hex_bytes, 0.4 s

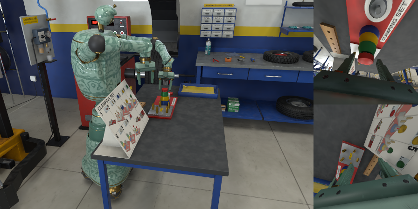R -70 467 1359, 0 100 0, -92 0 -38, 72. L 54 593 1570, -12 82 -56, 98 0 -22, 64. Base. Camera 723, 0 41 91, 100 1 0

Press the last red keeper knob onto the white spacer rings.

8008008008008008005978F17F765F8008008006A1800800800
